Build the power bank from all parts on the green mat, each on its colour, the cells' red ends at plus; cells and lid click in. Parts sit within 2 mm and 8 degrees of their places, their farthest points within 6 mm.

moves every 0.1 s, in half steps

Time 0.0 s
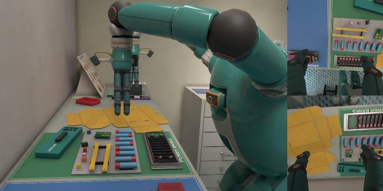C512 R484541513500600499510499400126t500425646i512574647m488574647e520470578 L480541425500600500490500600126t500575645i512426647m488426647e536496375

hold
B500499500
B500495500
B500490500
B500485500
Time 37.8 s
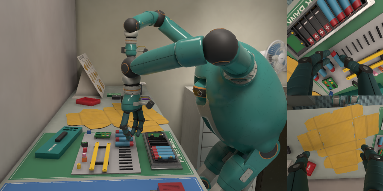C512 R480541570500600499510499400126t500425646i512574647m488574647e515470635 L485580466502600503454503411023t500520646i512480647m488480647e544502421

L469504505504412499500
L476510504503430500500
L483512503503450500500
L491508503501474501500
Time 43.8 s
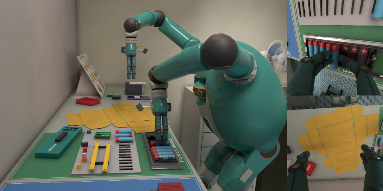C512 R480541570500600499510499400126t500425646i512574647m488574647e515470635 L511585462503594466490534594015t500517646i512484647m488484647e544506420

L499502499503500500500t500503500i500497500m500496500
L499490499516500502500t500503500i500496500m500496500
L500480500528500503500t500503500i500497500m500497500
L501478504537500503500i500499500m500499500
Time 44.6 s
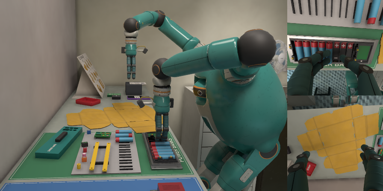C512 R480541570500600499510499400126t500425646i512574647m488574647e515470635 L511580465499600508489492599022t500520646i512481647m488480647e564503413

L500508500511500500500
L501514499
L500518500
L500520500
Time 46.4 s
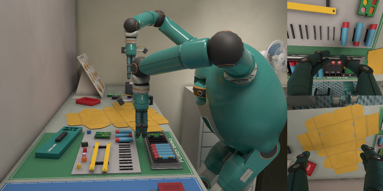C512 R480542570500600499510499400126t500425646i512574647m488574647e515470635 L491580473500600504490496599024t500520646i512479647m488480647e544504420

L426508527493500501500
L452514519496500501500
L477510508
L493504501
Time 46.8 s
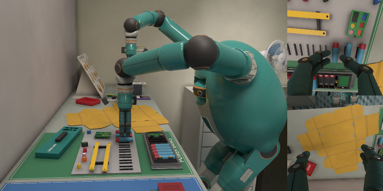C512 R480541570500600499510499400126t500425646i512574647m488574647e515470635 L479582477500600501490499600023t500520646i512480647m488480647e533507427

hold
hold
L500516500
L500532500
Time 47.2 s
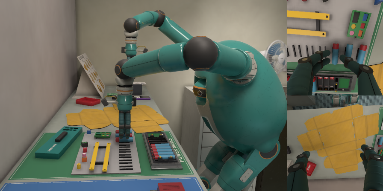C512 R480541570500600499510499400126t500425646i512574647m488574647e515470635 L479584477500600501490499600023t500520646i512480647m488480647e533508427

L501530501
L501520501
L500510500
hold
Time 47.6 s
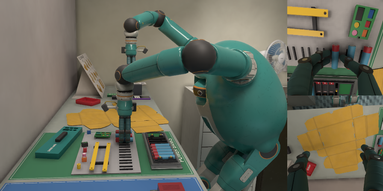C512 R480541570500600499510499400126t500425646i512574647m488574647e515470635 L479588477500600501490499600023t500520646i512480647m488480647e532510428

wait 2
Lt500494500i500506500m500506500
hold
Lt500494500i500506500m500506500
Lt500499500i500506500m500506500
Lt500496499i500503499m500503499
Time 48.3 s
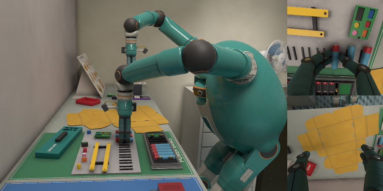C512 R480541570500600499510499400126t500425646i512574647m488574647e515470635 L479588477500600501490499600014t500517646i512485648m488485648e533510427

Lt500493497i500505498m500505498
Lt500489495i500507496m500507496
Lm500507497
L500496500t500489496i500508497m500508497
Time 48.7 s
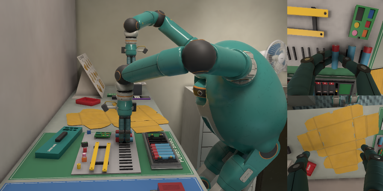C512 R480541570500600499510499400126t500425646i512574647m488574647e515470635 L479588477500600501490499600013t500515645i512485647m488485647e533510427

L500486500
L504474499497500500500
L511464497494500500500
L537464492487500498500e516472493
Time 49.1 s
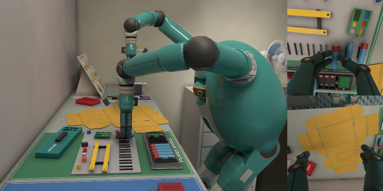C512 R480541570500600499510499400126t500425646i512574647m488574647e515470635 L481582476500600498490502599012t500515646i512485647m488485647e534507427

Re501494496 L577476481477500497500e526470489
L602486473469500497500e531476483
L615498472463500494500e523488486
L596502476468500495500e511492494
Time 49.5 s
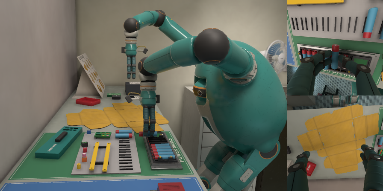C512 R480541570500600499510499400126t500425646i512574647m488574647e515470635 L503579470502597474491526596012t500515646i512485647m488485647e539502424

L570514482477500497500e503502497
L541516491487500498500e497504503
L516506496e499502501
hold
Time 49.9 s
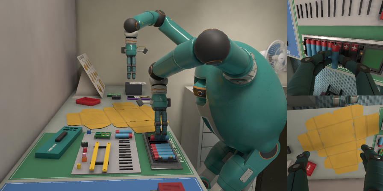C512 R480541570500600499510499400126t500425646i512574647m488574647e515470635 L511581468502594466491534594012t500515646i512485647m488485647e540503424

L500498500499498499500
hold
hold
L499500501
L499506501
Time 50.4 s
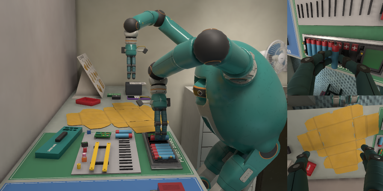C512 R480541570500600499510499400126t500425646i512574647m488574647e515470635 L511582468503594465490535593012t500515646i512485647m488485647e539503424

L497516500503502500500
L499516499
L499508499
hold
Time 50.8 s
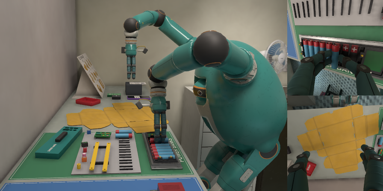C512 R480541570500600499510499400126t500425646i512574647m488574647e515470635 L510584468503594467491534594012t500515646i512485647m488485647e539504424

hold
L500502500t500493497i500506498m500506498
L500504500t500497499i500502499m500502499
Lt500501500i500499500m500499500
L500500500503500500500t500502500i500498500m500498500
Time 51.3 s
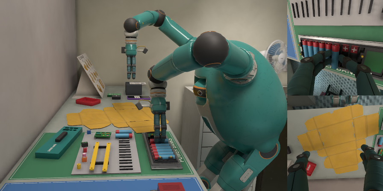C512 R480541570500600499510499400126t500425646i512574647m488574647e515470635 L510585468503594467491534594014t500516646i512484647m488484647e539504424

L500490500514500500500t500503500i500497500m500497500
L501480499528500503500t500503500i500496500m500496500
L500478503538500505500t500503500i500497500m500497500
L498484510540500503500i500499500
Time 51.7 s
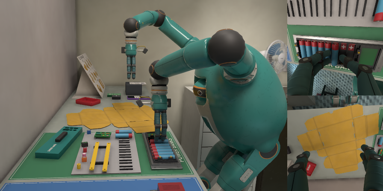C512 R480541570500600499510499400126t500425646i512574647m488574647e515470635 L510582469501599485491515598021t500519646i512481647m488481647e550503418

L498490513538500505500
L500494508534500503500
L500500503524500502500
L499508499513500502500
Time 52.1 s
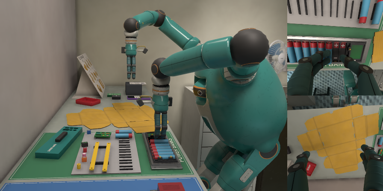C512 R480541570500600499510499400126t500425646i512574647m488574647e515470635 L510580471499600509491491599022t500520646i512481647m488481647e561502414

L500516500
L500518500
L500522500m500499500
L500522497i500496501m500497501
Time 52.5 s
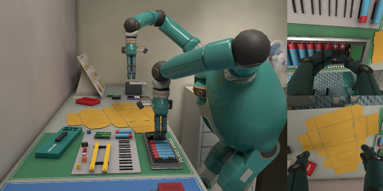C512 R480541570500600499510499400126t500425646i512574647m488574647e516470635 L510583471498599511491489599018t500520646i512485645m488484645e561503414

L500518497m500495502
Li500494502
L501510499i500492503m500493503
Lm500492503
L501508499i500490503m500491504
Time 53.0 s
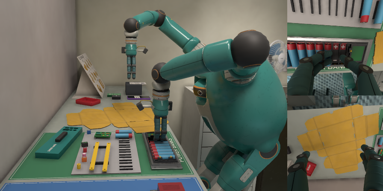C512 R480541570500600499510499400126t500425646i512574647m488574647e515470635 L510584471498599511491489599018t500520646i512485645m488485645e561503414

L500496497i500490503m500491504
L500484497499496499500i500489503m500490504
L494482500499480499500m500491502
L487486507499460499500i500500499m500499500
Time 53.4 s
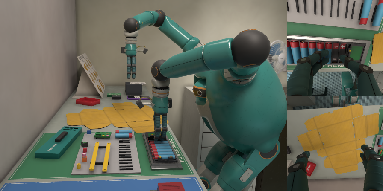C512 R480541570500600499510499400126t500425646i512574647m488574647e515470635 L509581471499599511484489598028t500520646i512475648m488476649e561503414

L477492511497438500500i500505499m500504498e477490511
L470496515496420499500m500505498e466490514
L467498518496410499500i500504499
L469500517496408496500m500502499
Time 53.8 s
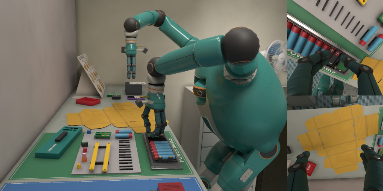C512 R480541570500600499510499400126t500425646i512574647m488574647e516470635 L503580474495600506434492575024t500520646i512479647m488479647e554502416

L469500517499408496500
L467500515499408496500
L467500515499406496500
L466500517499408496500e459498524
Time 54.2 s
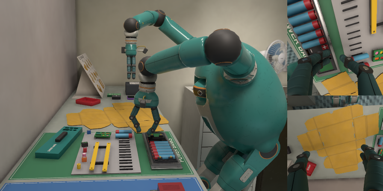C512 R480541570500600499510499400126t500425646i512574647m488574647e515470635 L496580478496600501401496514023t500520646i512480646m488480646e545503421

L466500517500408494500e462496524
Re497506503 L469500517501408496500e464496524
L469502517501408496500e469500522
L467500515503408497500e471500522
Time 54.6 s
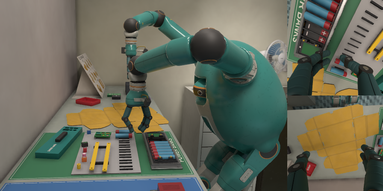C512 R480542570500600499510499400126t500425646i512574647m488574647e515470635 L489580482500600501415500447023t500520646i512480646m488480646e537502426

L467498515503408497500
L467500515504408496500
L467504515506410497500
L469506514504412499500
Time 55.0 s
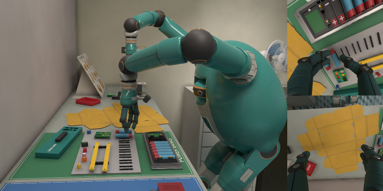C512 R480541570500600499510499400126t500425646i512574647m488574647e515470635 L482580485501600504469504405023t500520646i512480646m488480646e532503430

L474510511503428500500
L483512508503450500500e491500508
L493508504501474501500e497498503
Le500494503
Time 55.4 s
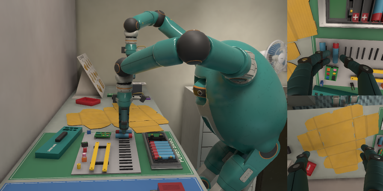C512 R480541570500600499510499400126t500425646i512574647m488574647e515470635 L478582487499600506509506401023t500520646i512480646m488480646e529504432

hold
hold
L500516500
L501530499499500499500
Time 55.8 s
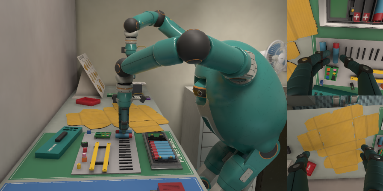C512 R480541570500600499510499400126t500425646i512574647m488574647e515470635 L478583487499600506509506401023t500520646i512480646m488480646e529503432

L501530499
L500518500
L500510500
hold
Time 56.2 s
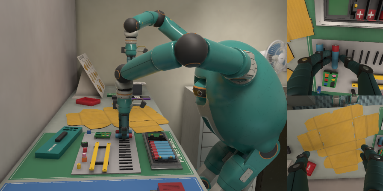C512 R480541570500600499510499400126t500425646i512574647m488574647e515470635 L478588487500600505509505401023t500520646i512480646m488480646e528506433

hold
hold
Lt500494499i500505500m500505500
hold
Lt500494500
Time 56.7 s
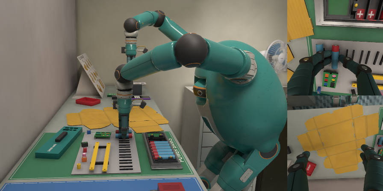C512 R480541570500600499510499400126t500425646i512574647m488574647e515470635 L478588487500600505509505401015t500516645i512484647m488484647e528506433

Lt500501500i500505500m500505500
Lt500499500i500501500m500501500
Lt500496498i500503499m500503499
Lt500491497i500504498m500504498
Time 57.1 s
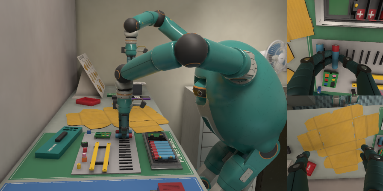C512 R480541570500600499510499400126t500425646i512574647m488574647e515470635 L478588487500600505509505401014t500516645i512485647m488485647e528506433

Lt500490496i500506497m500506497
L500496500
L500486500i500507498m500506498
L503476500501506499500
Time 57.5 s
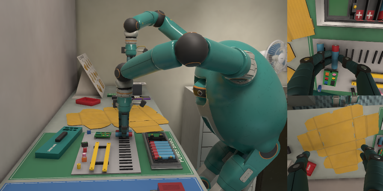C512 R480541570500600499510499400126t500425646i512574647m488574647e515470635 L478586487500600505509505401013t500515645i512485646m488485646e528505433

L507468496503520500500
L514468492504544499500
L526474489507570499500
L531482486509586497500
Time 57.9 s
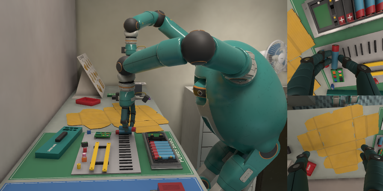C512 R480541570500600499510499400126t500425646i512574647m488574647e515470635 L482580485503600509469510405013t500515645i512485647m488485646e532504429

L531492486509592497500
L531498486507594496500e511500492
L531500486506594494500
L530500488506594492500
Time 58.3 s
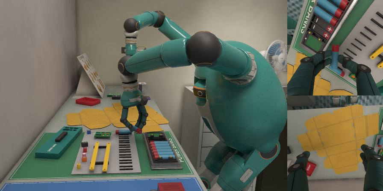C512 R480541570500600499510499400126t500425646i512574647m488574647e515471635 L490579482513599508415516449013t500515645i512485647m488485646e535504427

L531500489504594490500
L531500489503594492500
L533500488500592492500
L533500488500594492500e493496507
